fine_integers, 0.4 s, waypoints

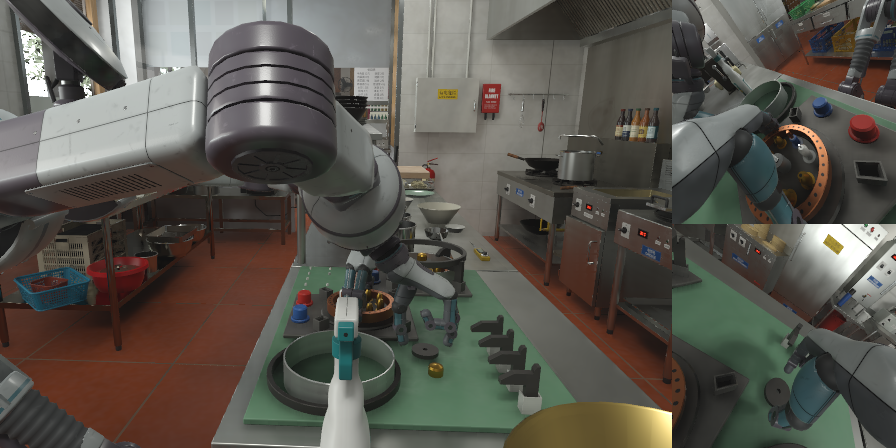R 777 -34 54, 0 0 -100, 99 -12 0, 41, tips 21 15 153, 22 101 155, 8 54 93. L 675 153 51, -1 -1 -100, 37 93 -1, 119, tips 22 29 144, 31 -141 147, 7 -140 150. Camera 530 -849 466, 8 97 -22, 100 -9 1
77693,-3370,5449,-23518,-20824,9,4148,2140,1542,15314,2162,10061,15459,837,5400,9297,67475,15253,5102,-5890,-30772,179,11900,2173,2855,14399,3069,-14115,14718,658,-14027,14959

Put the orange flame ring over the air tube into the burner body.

77648,-3382,5483,-23542,-20809,29,4171,2143,1515,15314,2178,10062,15460,838,5396,9229,67484,15247,4804,-5892,-30782,185,11900,1767,1854,14700,2908,-11865,15401,728,-12654,15176
